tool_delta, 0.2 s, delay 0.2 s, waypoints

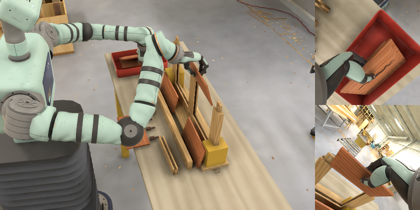R 138 724 979, 29 96 6, 94 -29 19, 9, tips 13 29 104, 18 50 106, 4 52 104. L -100 1018 1527, -23 55 81, -15 -84 53, 14, tips 13 -27 104, 18 -53 106, 3 -54 106. Base. Camera 1075, 0 67 75, 100 0 0

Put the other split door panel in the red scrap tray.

R499499499500500500491t503514495i498488496m499497499 L496505471501500500514t500507500i500492499m500494500 B501500500
